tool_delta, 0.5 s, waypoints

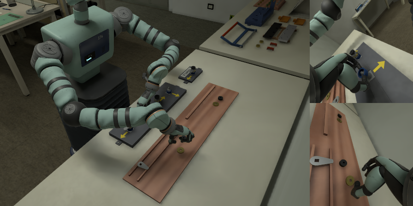R 69 748 631, 1 100 0, 100 -1 10, 22, tips 14 15 90, 14 63 91, 5 36 62. L -84 760 834, -2 100 -1, 58 2 81, 12, tips 14 -22 91, 14 -55 92, 5 -37 53. Base. Camera 795, -3 65 76, 100 5 0

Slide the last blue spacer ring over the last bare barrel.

R499500500500500500501t500500500i500500500m500500500 L500500521500500500488t500495498i501507497m500500500 B500500500
